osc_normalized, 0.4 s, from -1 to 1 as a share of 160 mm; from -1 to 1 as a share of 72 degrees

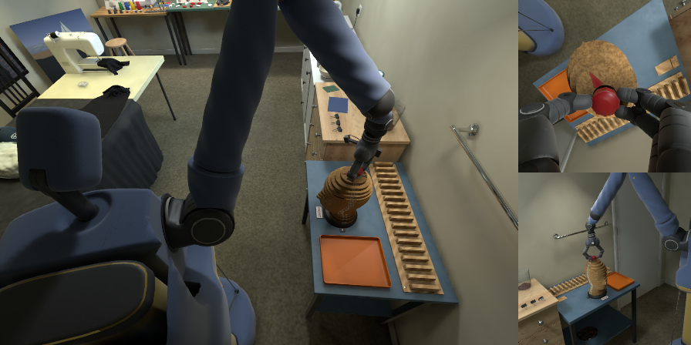R 239 -798 313, 0 1 -100, 63 -78 0, 33, tips 0 -29 158, 15 27 159, -15 26 159. Base. Camera -281 -339 1060, 63 -9 -77, -20 -98 -5

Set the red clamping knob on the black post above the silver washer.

[0.001, -0.003, -0.011, -0.004, 0.003, 0.151, 0.50, 0.000, -0.055, 0.008, 0.000, 0.053, 0.012, 0.000, 0.049, 0.009, 0.000, 0.000, 0.000]
